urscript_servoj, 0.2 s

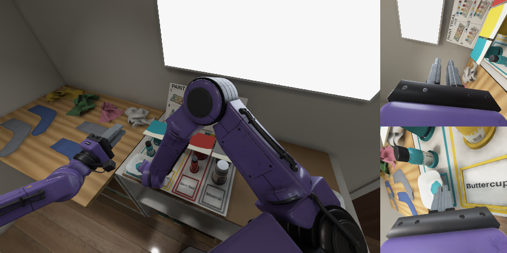R joints 121 -7 30 109 -123 -47 35, 528 -32 56, 66 6 -75, -62 -51 -59, 2. L joints 107 47 57 117 -59 32 48, 565 11 301, 64 -77 0, 0 0 -100, 18. Torso joints 764. Base. Camera 122 -38 683, 63 -34 -70, -47 -88 0
servoj([2.1096, -0.1182, 0.5215, 1.8962, -2.1504, -0.8166, 0.6077]) # right
rq_move(249) # right
servoj([1.8762, 0.8231, 1.0031, 2.0448, -1.0322, 0.5567, 0.8446]) # left
rq_move(206) # left
set_torso([0.764])
set_base([0.000, 0.000, 0.0000])

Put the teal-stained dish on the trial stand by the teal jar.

servoj([2.0818, -0.1225, 0.5145, 1.8799, -2.1655, -0.8219, 0.6179]) # right
rq_move(254) # right
set_base([0.000, 0.000, -0.0001])
